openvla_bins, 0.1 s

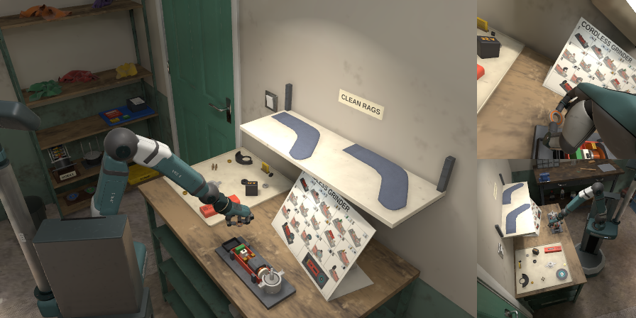R 4 255 1560, -1 76 65, 99 -10 12, 13, tips 17 27 107, 18 65 108, 6 45 64. Base. Camera 1139, -2 -84 -54

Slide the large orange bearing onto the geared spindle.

135 135 112 128 135 133 0 128 128 128 128 128 128 128 128 128 128 128 128
